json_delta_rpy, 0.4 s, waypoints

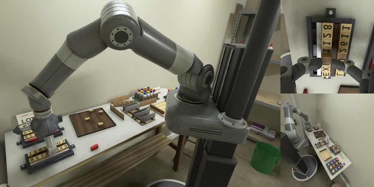R 654 204 55, 5 -4 -100, 77 -64 6, 18, tips 0 -23 158, 30 114 166, 0 18 160, -30 116 163. Base. Camera 186 667 571, 15 -91 -39, -98 -18 6

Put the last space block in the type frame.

{"arm": {"position": {"x": -0.1, "y": -2.1, "z": -1.2}, "rotation": {"roll": 0.1, "pitch": 0.1, "yaw": 0.1}, "grip": 0.10, "thumb": {"thumb_x": 0.0, "thumb_y": 1.0, "thumb_z": -0.4}, "index": {"index_x": 0.0, "index_y": 5.4, "index_z": -5.0}, "middle": {"middle_x": 0.0, "middle_y": -1.9, "middle_z": -0.7}, "ring": {"ring_x": 0.0, "ring_y": -0.3, "ring_z": 0.2}}, "base": {"forward": 0.2, "left": 0.0, "turn_left": 0.0}}
